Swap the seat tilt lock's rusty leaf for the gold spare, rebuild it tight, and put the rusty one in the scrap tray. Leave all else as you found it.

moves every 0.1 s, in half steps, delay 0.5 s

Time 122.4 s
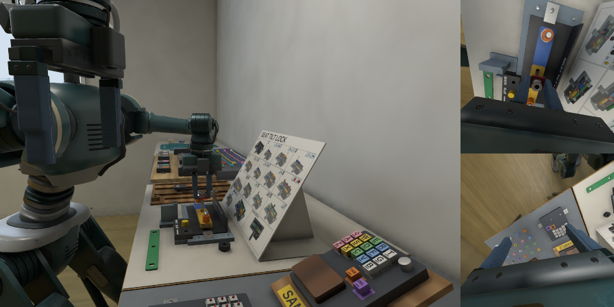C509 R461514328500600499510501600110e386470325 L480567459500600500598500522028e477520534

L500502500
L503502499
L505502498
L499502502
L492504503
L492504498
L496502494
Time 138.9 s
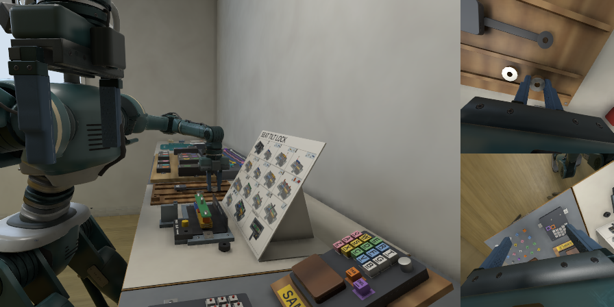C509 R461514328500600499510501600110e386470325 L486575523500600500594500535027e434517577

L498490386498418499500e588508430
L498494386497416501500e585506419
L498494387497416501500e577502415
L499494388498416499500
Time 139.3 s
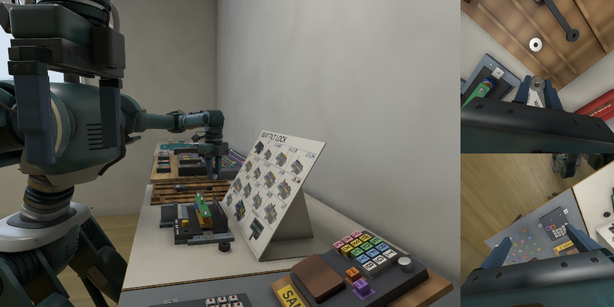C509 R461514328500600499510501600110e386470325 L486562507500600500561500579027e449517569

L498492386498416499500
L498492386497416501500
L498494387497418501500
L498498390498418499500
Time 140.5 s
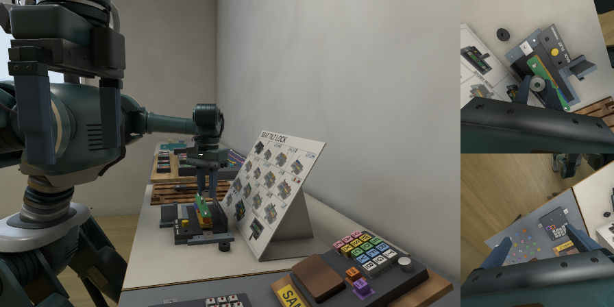C509 R461514328500600499510501600110e386470325 L485561440500600500413500549027e483520514

hold
L500504500500502500500
L499508497
L499510497
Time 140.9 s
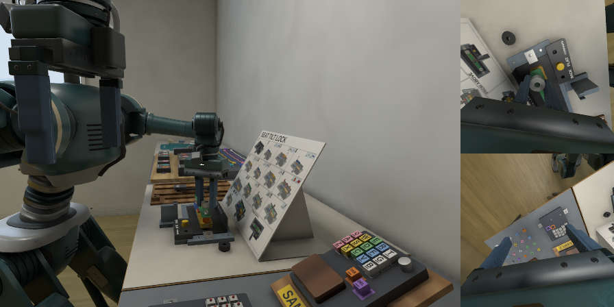C509 R461514328500600499510501600110e386470325 L485566438500600500409500541027e483522513

L500508500
L500508500
L500506500
L500504500
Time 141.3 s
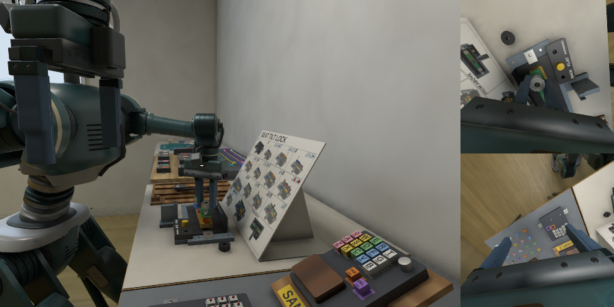C509 R461514328500600499510501600110e386470325 L484567438500600500409500542027e483522513

hold
hold
L501500498498546499500
L499500497498590499500
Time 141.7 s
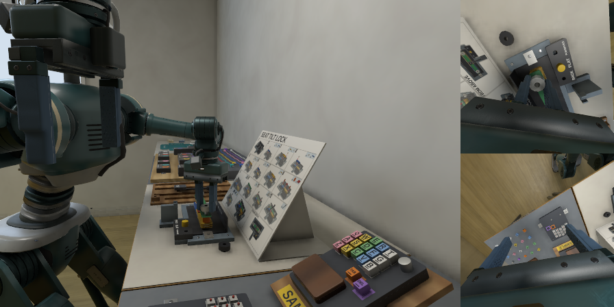C509 R461514328500600499510501600110e386470325 L484568438500600500409500542027e483523513

L499500497499608497500
L499500497499610497500
L499500497499612497500
L499500497498612499500e502484501
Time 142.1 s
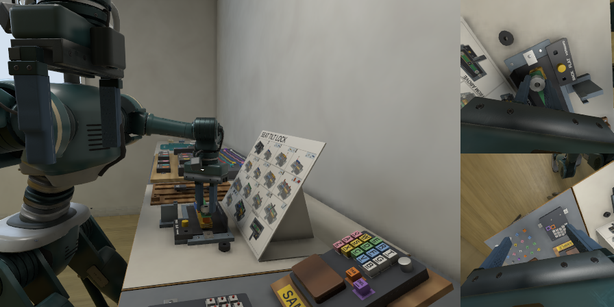C509 R461514328500600499510501600110e386470325 L484568438500600500415500553027e483523513

L499500497498612499500
L498500499499612497500
L498500499499612497500
L498500499498612499500
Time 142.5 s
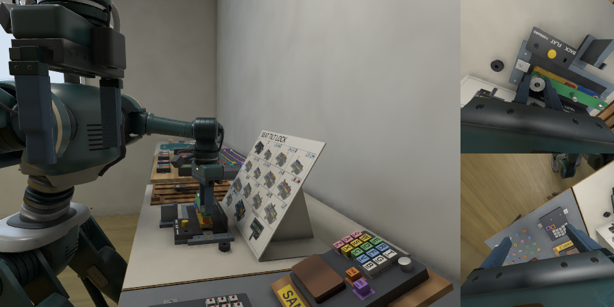C509 R461514328500600499510501600110e386470325 L485569438500600500478500597027e483522513

L498500499498612499500
L498500499499612497500
L498500499499612497500
L500500500501610498500
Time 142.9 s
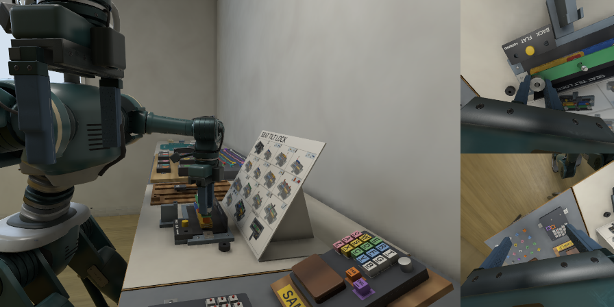C509 R461514328500600499510501600110e386470325 L485569438500600500555500584027e483520513

L500500500501612498500
L500500500499612497500
L500500500499612497500e501488503
L500500500499612497500
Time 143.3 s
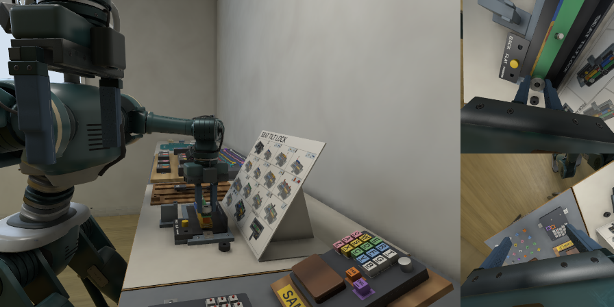C509 R461514328500600499510501600110e386470325 L484569438500600500598500518027e483519513

L501500498499610497500
L501500498499612497500
L501500498497612496500
L501500498497612496500
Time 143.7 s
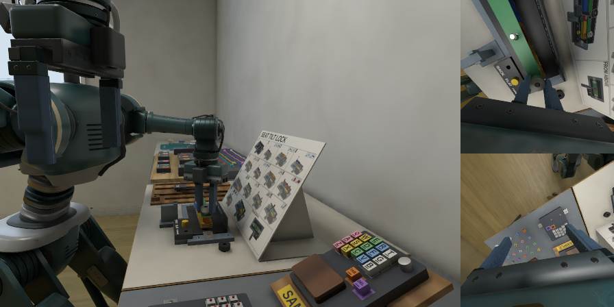C509 R461514328500600499510501600110e386470325 L484569438499600500581501441027e483518513

L501500498497610496500
L501500498497612496500
L501500498499612497500
L501500498499604497500
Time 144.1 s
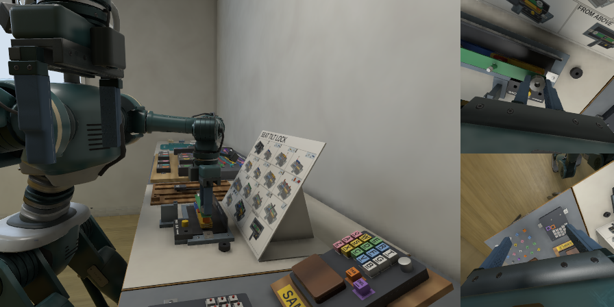C509 R461514328500600499510501600110e386470325 L484569438499600501514501401027e483517513

L501500498498568499500
hold
hold
hold
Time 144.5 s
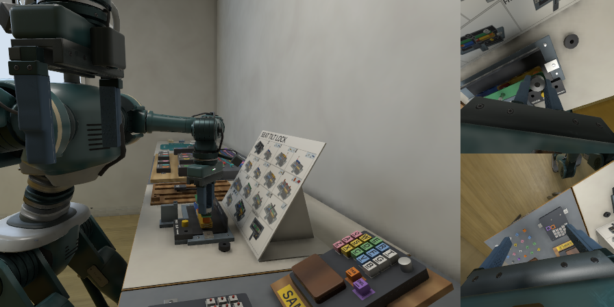C509 R461514328500600499510501600110e386470325 L484569438500600500439500421027e483517513

L499500497500500500513
Le501492498
hold
hold
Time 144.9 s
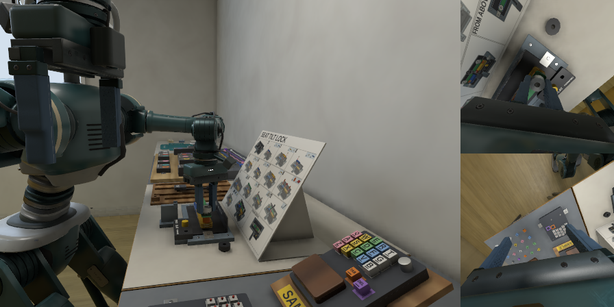C509 R461514328500600499510501600110e386470325 L484569438500600500418500443027e483516514

L500500500498474499500
L500500500500430500500
L500500500499398502500
L502500501499388502500
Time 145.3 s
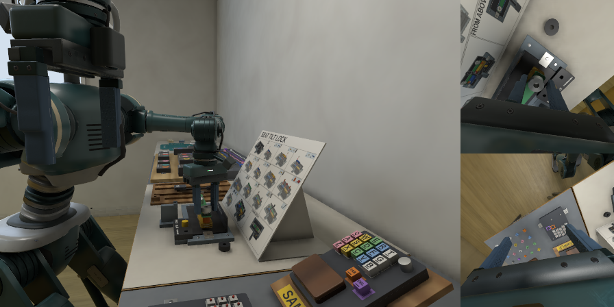C509 R461514328500600499510501600110e386470325 L484569437500600500418500443040e484515513

L502500501500386500500e500500500
L500500500500386500500
L498500499499386502500
L500500500499386502500e500502500
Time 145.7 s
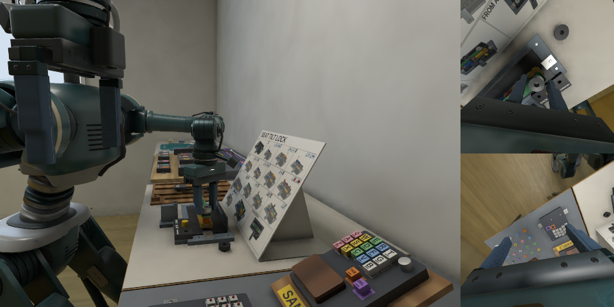C509 R461514328500600499510501600110e386470325 L484569437500600500448500414040e483516513

L500500500501386503500
L500500500501386503500
L500500500499386502500
L500500500500386500500e500502500
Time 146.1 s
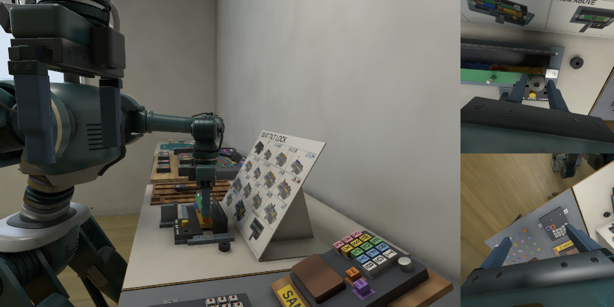C509 R461514328500600499510501600110e386470325 L484569437500600500528500404040e483517514

L500500500500384500500
L500500500500386500500
L500500500499386502500
L500500500499386502500e500502500
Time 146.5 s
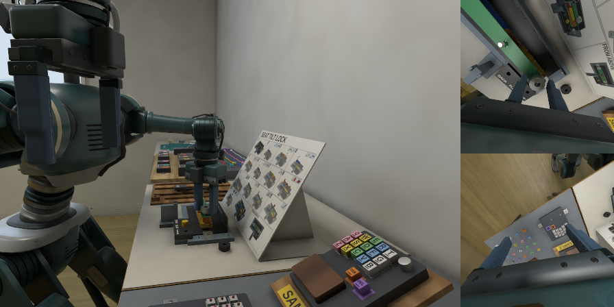C509 R461514328500600499510501600110e386470325 L484569437500600500589500455040e483518514

L500500500499410502500
L500500500500454500500
hold
hold
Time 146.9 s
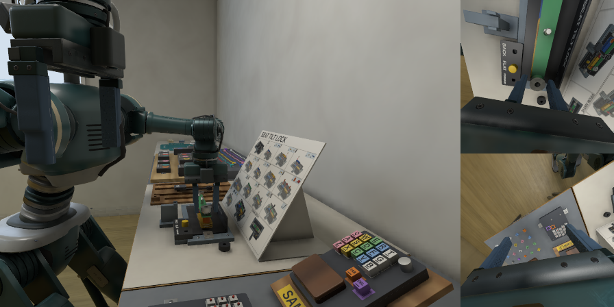C509 R461514328500600499510501600110e386470325 L484569437500600500593500536040e483520513

L494500495
L490500488
L501500480
L513500473499500502500
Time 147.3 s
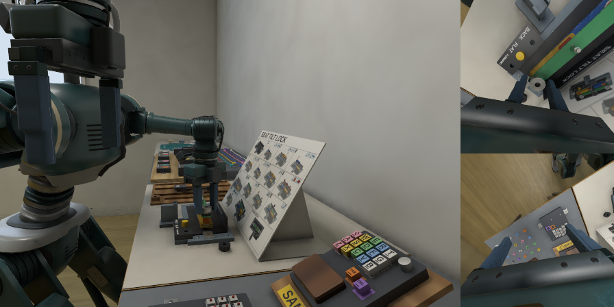C509 R461514328500600499510501600110e386470325 L484569437501600500571500570040e483520513

L506500465
L494500463
L477500466
L468500475
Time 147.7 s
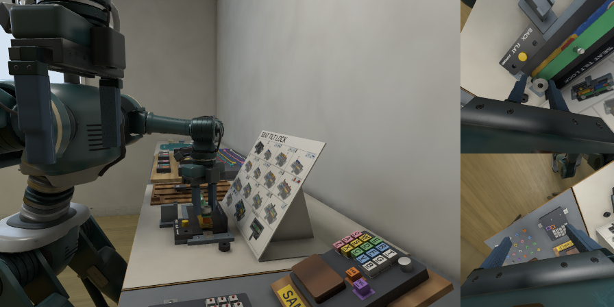C509 R461514328500600499510501600110e386470325 L484569436501600500571499570041e483520512

L464500491
L463500506
L465500521
L474500530
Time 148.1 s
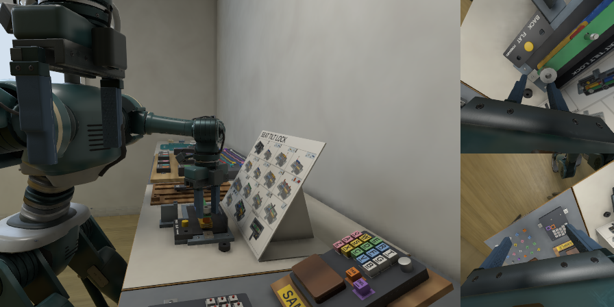C509 R461514328500600499510501600110e386470325 L484569429501600500572500570041e484520505

L482498531
L489500535
L506500534
L520500532
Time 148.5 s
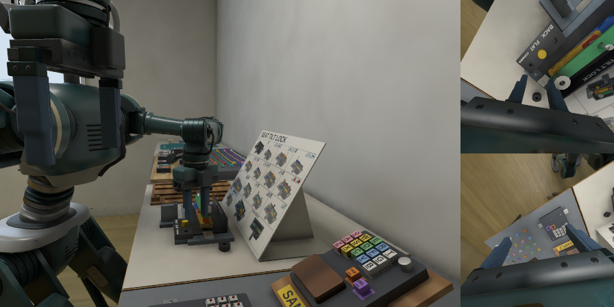C509 R461514328500600499510501600110e386470325 L477569430500600499572500570040e483521505

L532500525
L539500512
L543500494
L538500477
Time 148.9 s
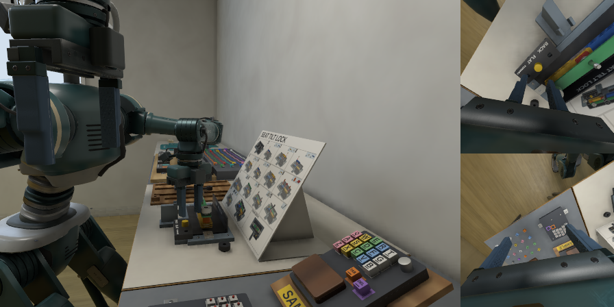C509 R460514328500600499510501600110e386470325 L474569435499600499572501570039e483521511

L528500467
L520498468
L509498464e503488466
L494498462e503490468
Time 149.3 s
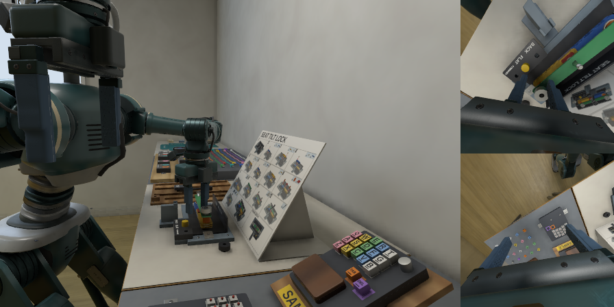C509 R461514329500600499510501600110e386470325 L481569439499600501571500571041e483521514

L477498464e501498471
L468498475
L466500492
L463500506
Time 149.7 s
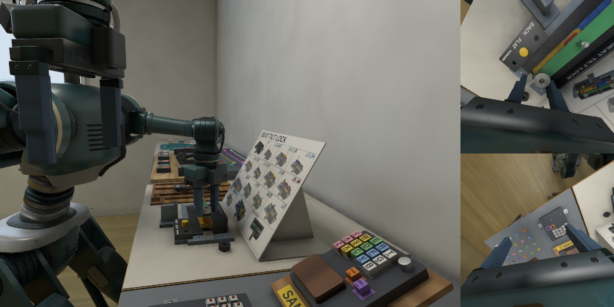C509 R461514328500600499510501600110e386470325 L486569433500600501571499570041e484520508

L465500521
L474500530
L482498531
L490500533
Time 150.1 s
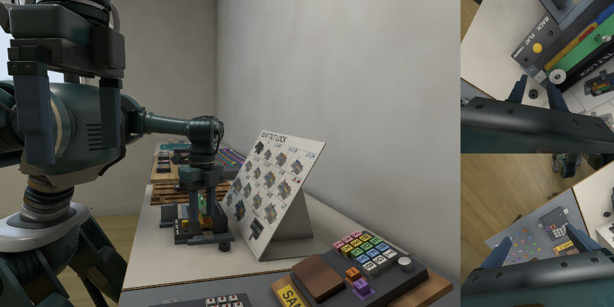C509 R461514328500600499510501600110e386470325 L481569427501600499572500570040e484520504

L506500534
L520500532
L532500525
L539500512
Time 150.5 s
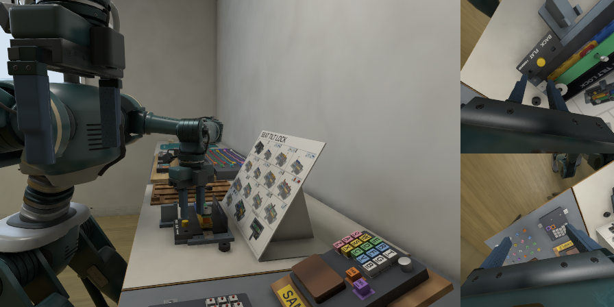C509 R461514328500600499510501600110e386470325 L475569432500600499572501569039e483521508

L541500494
L537500478
L524498483
L516498499
